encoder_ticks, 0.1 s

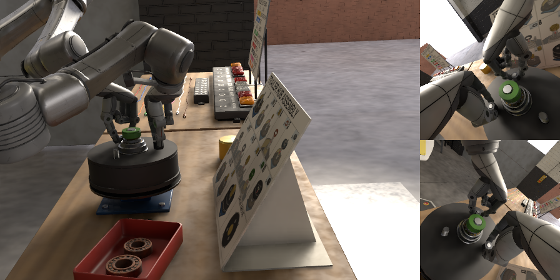R joints 88 37 -58 81 117 -79 -45, 651 6 139, 0 -1 -100, -30 95 -1, 4, tips 16 36 134, 17 66 135, 7 47 77, -11 43 68. L joints 119 43 -99 125 87 -90 142, 563 54 140, 0 1 -100, -77 -64 0, 5, tips 16 -34 134, 18 -64 135, 7 -47 75, -11 -44 67. Torso joints 546. Base. Camera 789 -1104 487, -2 95 -30, 100 1 -4
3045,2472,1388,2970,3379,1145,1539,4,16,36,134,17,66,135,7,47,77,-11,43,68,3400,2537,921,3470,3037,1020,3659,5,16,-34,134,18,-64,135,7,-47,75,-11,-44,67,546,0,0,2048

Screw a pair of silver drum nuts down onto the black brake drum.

3061,2568,1299,3155,3230,1356,1945,0,18,53,128,20,49,129,7,47,74,-11,43,66,3361,2640,920,3553,2859,1164,3395,0,18,-51,128,20,-49,129,7,-47,72,-11,-44,64,544,0,0,2048
